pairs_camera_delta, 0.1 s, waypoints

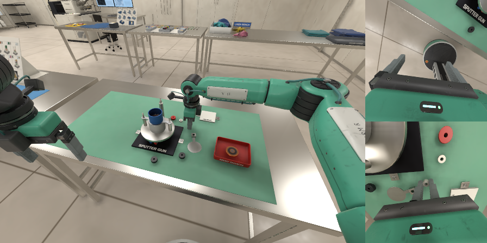R 35 17 686, -1 74 67, 17 -66 73, 17. L -307 83 347, 0 74 68, 100 -2 2, 110. Camera 503, 0 -74 -68

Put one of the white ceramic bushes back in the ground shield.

R: position x=-9 y=-41 z=-47 rotation rx=+0.1 ry=-6.5 rz=-6.0 grip=-16 | L: position x=+0 y=+0 z=+0 rotation rx=+0.1 ry=+0.0 rz=+0.0
